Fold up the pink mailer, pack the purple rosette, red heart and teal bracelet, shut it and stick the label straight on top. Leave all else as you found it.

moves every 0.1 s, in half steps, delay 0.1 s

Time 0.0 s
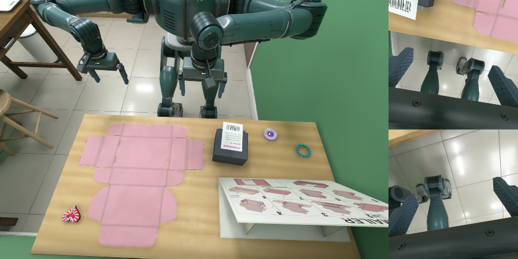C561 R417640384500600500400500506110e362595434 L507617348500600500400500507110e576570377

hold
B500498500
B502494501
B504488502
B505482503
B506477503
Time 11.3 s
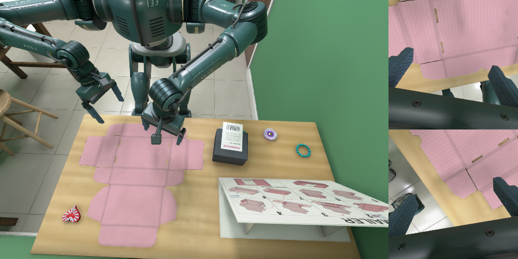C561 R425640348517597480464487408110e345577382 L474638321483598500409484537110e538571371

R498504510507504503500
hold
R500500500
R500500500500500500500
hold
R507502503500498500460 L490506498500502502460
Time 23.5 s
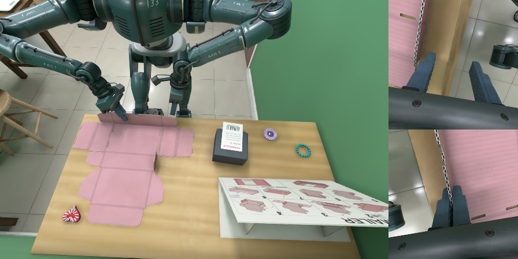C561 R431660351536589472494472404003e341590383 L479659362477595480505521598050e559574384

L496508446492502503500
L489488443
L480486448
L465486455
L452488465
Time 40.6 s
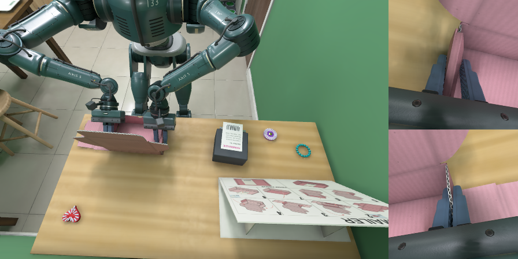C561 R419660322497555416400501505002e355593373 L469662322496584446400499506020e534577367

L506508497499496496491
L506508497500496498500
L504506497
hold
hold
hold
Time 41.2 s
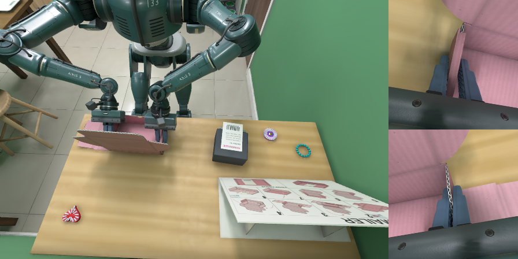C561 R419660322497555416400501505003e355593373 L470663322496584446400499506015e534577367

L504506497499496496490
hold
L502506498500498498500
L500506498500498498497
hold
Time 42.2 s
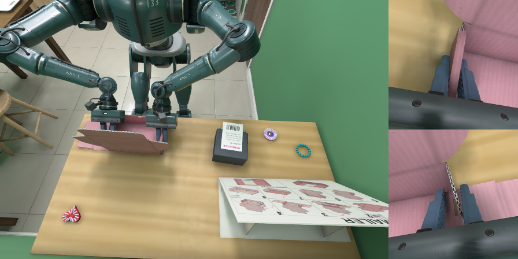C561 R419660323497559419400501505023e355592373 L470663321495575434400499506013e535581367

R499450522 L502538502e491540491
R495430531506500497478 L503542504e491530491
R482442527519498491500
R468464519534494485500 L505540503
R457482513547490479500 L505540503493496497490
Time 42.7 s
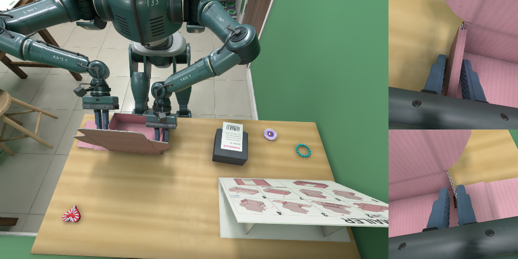C561 R416646329500565424400504503008e349584378 L470663321495574433400499506023e536584367

R451490509555488474500 L505530503493496497484
R451490507557488473500 L505512503495496497500
R451490509556488471500 L504502501
R448488514558488469500e466524540 L504500499
R444490517556486467500
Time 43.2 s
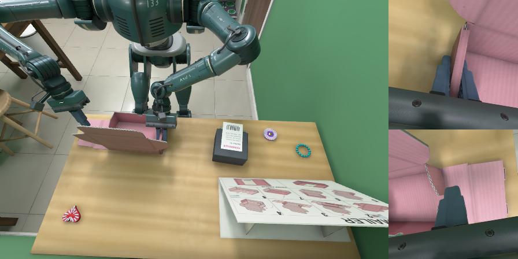C561 R403642332526590466404528501000e331579396 L470663322495575434400499506010e536584367

R442496517548486467500
R441504513531490467500 L506506497496498503500
R431516510515494465500 L508506497498498516496
R438526505505496467500 L512506496499498533500e552520522
R470526503501498478500 L512506496498498541500e568532532
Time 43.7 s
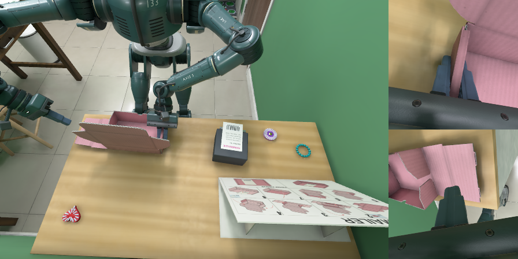C561 R385643335557582497418557505000e324589404 L470663322489574434401490505010e539585368

R508522499498500488500 L512508496499498536500e559536531
R538514498499500494500 L510508497497498521500
R552510498 L504506497496498503500
R552508496 L500508498496498488500
R548506497 L498506498495500479500
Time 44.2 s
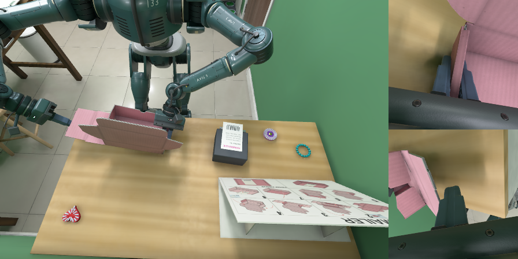C561 R391647335564577497423564504000e324593404 L471663322476571434404472504009e550589373

R544502497501500504500e516488473 L498506498496498470500
R546498497499500508500 L496506499495500468500
R546490495496500513500 L496506499494500475500
R547486493491500518514 L496506499495502483500
R553478488485500524500
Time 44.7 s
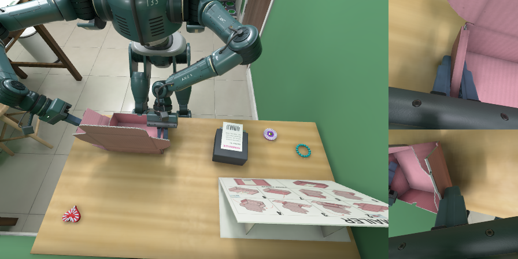C561 R403646334558581495419558503000e328590398 L470663322496574433400498504009e538584367

R552480486485502533528 L500506498495500497500
R552488484482506541500e555440449
R546500481481508545540e569436445 Le494500499
R541512480479510546540e582444443
R535524480478510544540
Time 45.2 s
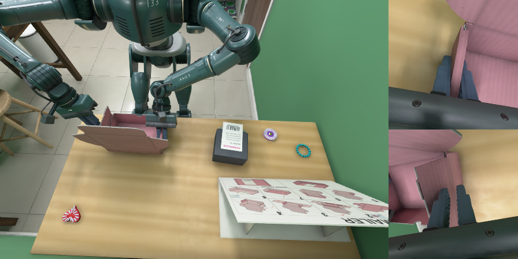C561 R416643330525594479403526499016e340577386 L470663322497574433400500505009e536583367

R526536482477510538538
R518546483478510530527
R512556484480506515500
R504560487484502504496
R495560493488502500500e510528486
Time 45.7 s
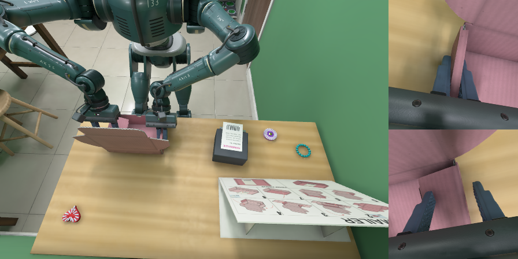C561 R422654326498591459400500504052e359571374 L470663322498575434400500504009e535583366

R489548494490502500483e505522491
R487532496494500501500
R486518498496500501481
R486508498492500501500
R490502500488500502490
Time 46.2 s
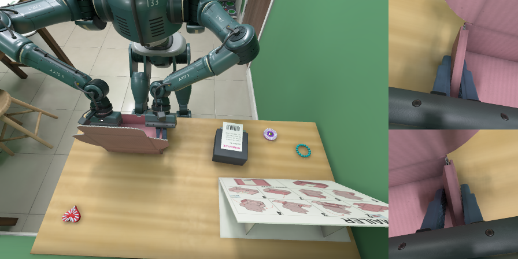C561 R420663325498588452400501505021e360576373 L470663322497574433400500505009e535583366

R494502499488502502491
R496502499492502501500
R500502498496500501497
hold
hold
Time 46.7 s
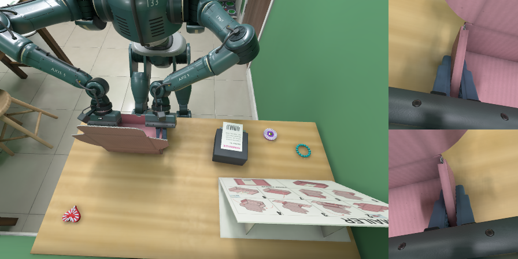C561 R419662325498584446400501505010e358577373 L470663322497574433400500505009e535583366

R500508500484500502500e495528497
R500512500468500503497e491548495
R502518502472502502507
R503526504484500500510
R503532506492500501503
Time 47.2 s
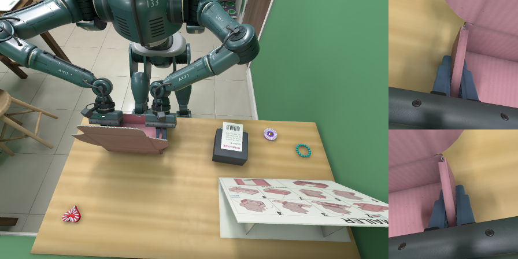C561 R419663324497574433400501505014e357583373 L469663322497574433400500505009e536583366

R501538506 L504506497496498501517
R501538506
R499536506
L504508499498500498500
hold
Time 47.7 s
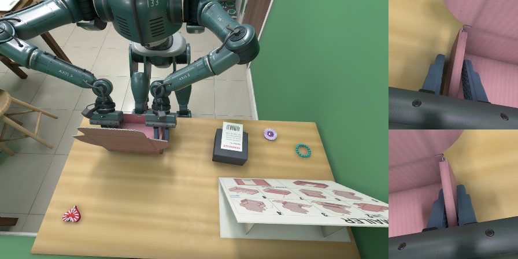C561 R419663324498575433400502504013e356584373 L469662322496573432400499505026e536583366

R499534504
hold
hold
R499538504 L504504499502498498480
R499540504 L504502499504498497500
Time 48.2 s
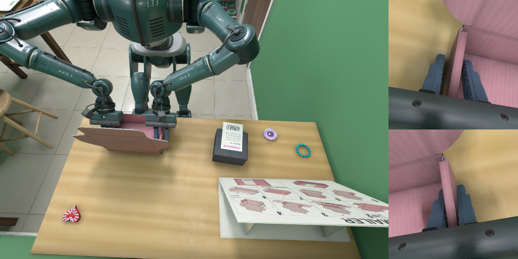C561 R419663324498575434400502504013e356584373 L469662322496573432400500505026e536583366

R499542504
R499544504 L504502497500500500500
hold
hold
L501502496500498498497
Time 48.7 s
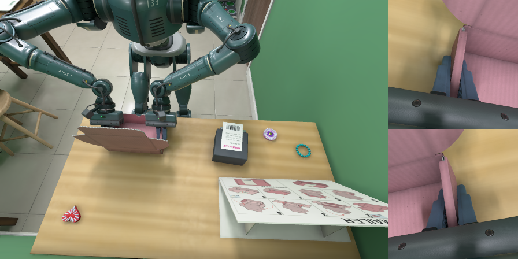C561 R419664324499575434400502504013e356584373 L470662322496574433400500505009e536583367

L501502496500498498497
L501502496500498500497
L501502496500500500497
L501502496500500500497
L501502496500498498497
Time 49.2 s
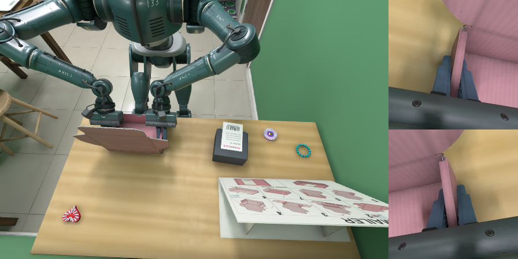C561 R419664324499575434400502504013e356584373 L470662322496574433400500505009e536583367

L501502496500498498497
hold
L501502496500498500497
L501502496500498500497
L501510496
L501518496500500498497
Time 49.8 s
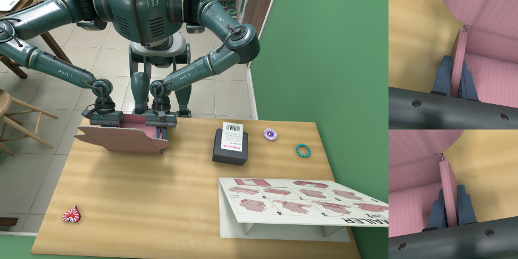C561 R419664324499575434400502504013e356584373 L470662322496574433400500505009e536583367

L503528495496500499500
L503536495494498499500
L504542497e487522492
R497542505 L504544497498498500510
R499530504 L504544497498500500503
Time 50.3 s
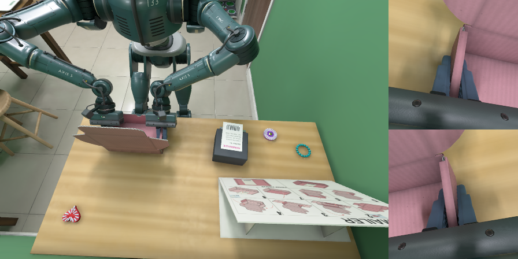C561 R419664324499575434400502504013e357584373 L470663322497573431400500505010e536584366

R499516504495502505500 L504546497
R499504504494502503500
R498496502494502503500
R500496500 L505540495491498497500
hold
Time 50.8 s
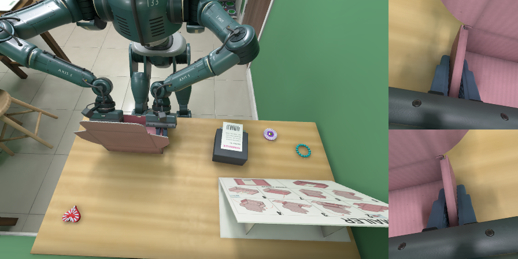C561 R419663326497576435400500504013e356584373 L469664322496575434400499505013e536584366

hold
hold
hold
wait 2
R499504496
R501506492
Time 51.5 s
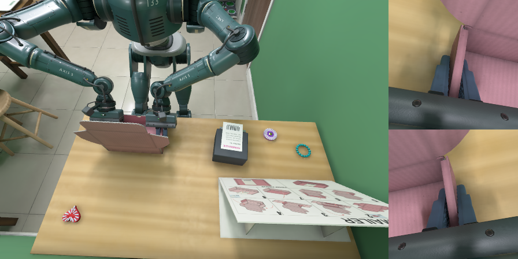C561 R419662325497574433400500505013e357584373 L469664322496574433400499505013e536584366

hold
hold
R500498498504500499513e502488502 L505532495493498497513
R497464507516502500500e496458511 L506492499502498498500
R493426519530502499500e482432527 L507444505510498499500
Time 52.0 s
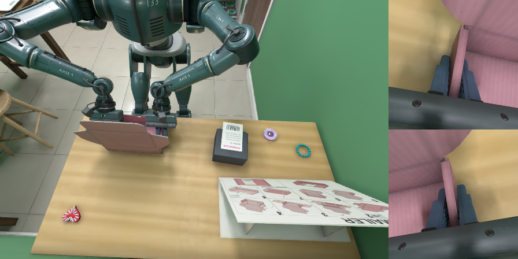C561 R419662325497575434400500505019e357583373 L470664322496575434400500505018e536584366

R489410536540500496500e471428539 L509402519526498498500e538458525
R483416549545498493500 L520400539546500497540e551476531
R468436557543496489500 L551428543542502500540e565484541
R452456568534496487500 L581458540528502500540e575490551
R440468574526496484500 L607482536516500500537e589502567
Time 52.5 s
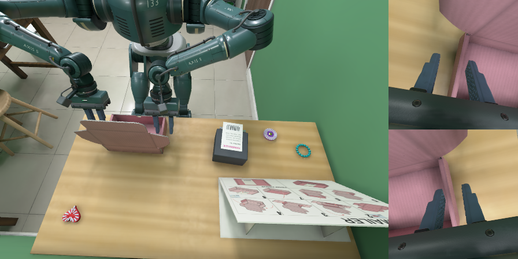C561 R414642335501593463400503504026e347568384 L476644329498591459400500504043e547575374

R438476572522496483500 L622494534508498499500e597516582
R461488546515496490500 L628500533506498499500e595524595
R486498516 L628500533506500499500e584528603
L630502533508500499500e573534606
L628500533508498499500e561540606
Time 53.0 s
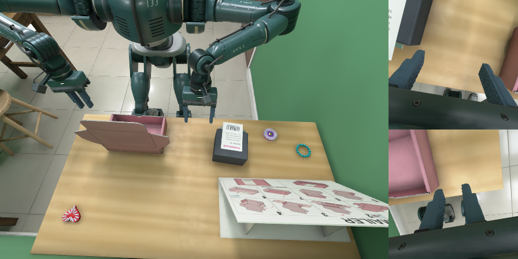C561 R403635349513597479401514502026e332571399 L509641338499595468400500504080e572580397

L628498533506498499500e549542608
L628500533506500499500
L628500531506500499500
L630500531506498499500
L630498531506498499500
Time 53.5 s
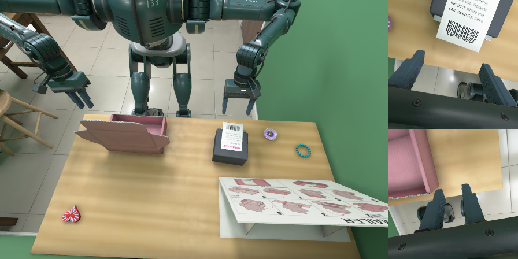C561 R403636349513597479401513502026e332571398 L544641347499596473400500504080e584592426

L630498533508498499500
L628498533508500499500
L620500530506500497500e497524533
L576500519
L525500504
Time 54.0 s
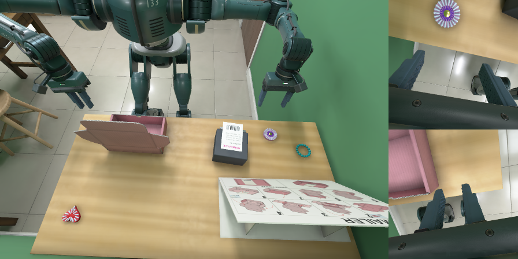C561 R403636349512597479401513502026e332571398 L579640356499598479400500503080e584600441

hold
hold
R500500500
hold
R498498500
R498498502
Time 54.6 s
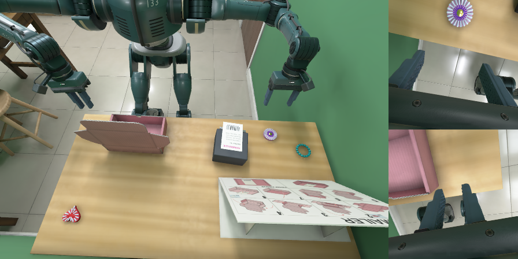C561 R403636349512597479401513502026e332571398 L582640356500598479400501503080e584601442

R498498502
hold
hold
hold
B506500500
B517500499
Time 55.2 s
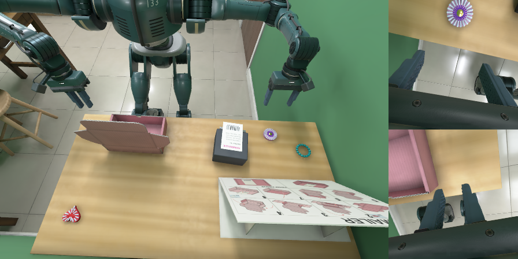C561 R402635349512597479401513502026e332571399 L582640356500598479400501503080e584601442

B525500498
B523500499
hold
hold
hold
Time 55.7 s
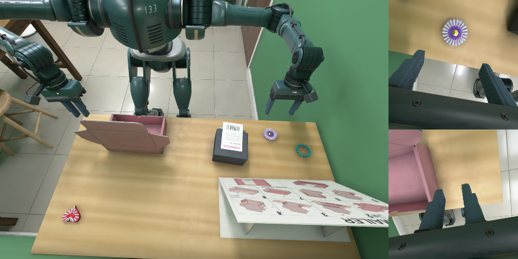C561 R402635340512597479401513502026e331571390 L582640346500598479400501503080e584601432

hold
hold
hold
R454500479492496503540
R416502452484494504540
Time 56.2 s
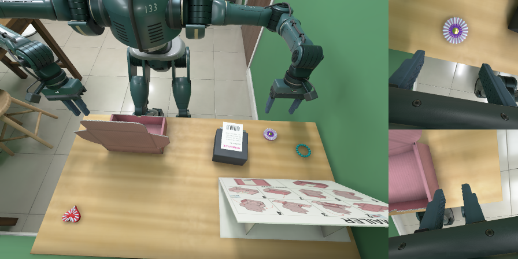C561 R401635340512597478401513501026e331571390 L582640347500598479400501503080e584601433

R425504430483494505540
R456506412483492507540e504504489
R493506390481492507533e531492453
R518508376481492507500e550492430
R531510372481492507500e561498422
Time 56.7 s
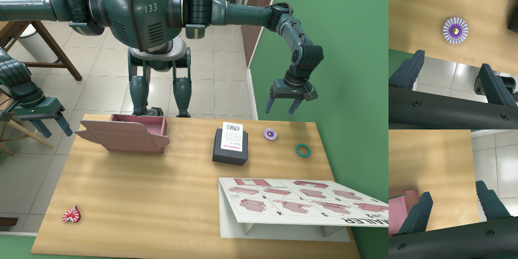C561 R389637316510592463401507493069e329574391 L582640347500598479400501503080e584600433

R535508371479492507500e566504425
R535508373479492505500e568514429
R533508384481494505500e567518437
R521504428488496504500e545510463
hold
